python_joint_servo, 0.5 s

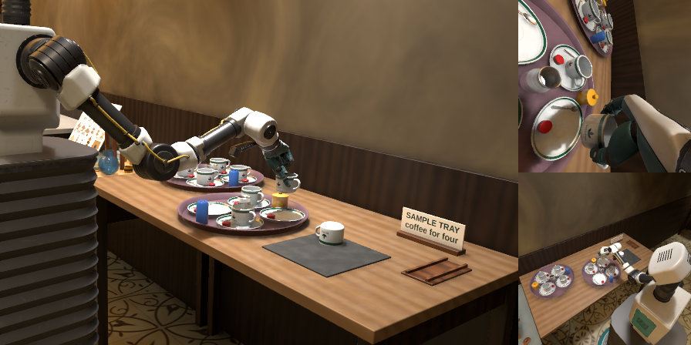R joints 39 11 76 24 -68 -64, 672 -299 928, 42 -33 -85, 64 77 1, 58, tips 15 10 124, 24 82 125, 6 83 125, -10 43 56, -22 41 51. Torso joints 369. Base. Camera -564 -1434 1320, 69 69 -22, 72 -69 5
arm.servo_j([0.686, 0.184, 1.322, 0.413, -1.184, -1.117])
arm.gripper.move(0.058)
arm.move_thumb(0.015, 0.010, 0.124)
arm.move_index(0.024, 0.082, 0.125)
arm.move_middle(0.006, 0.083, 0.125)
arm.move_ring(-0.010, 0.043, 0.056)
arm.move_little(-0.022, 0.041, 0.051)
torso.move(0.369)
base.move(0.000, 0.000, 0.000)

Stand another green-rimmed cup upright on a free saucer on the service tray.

arm.servo_j([0.653, 0.158, 1.152, 0.422, -0.997, -1.217])
arm.gripper.move(0.043)
arm.move_thumb(0.017, 0.032, 0.121)
arm.move_index(0.024, 0.073, 0.124)
arm.move_middle(0.006, 0.072, 0.123)
arm.move_little(-0.021, 0.041, 0.052)
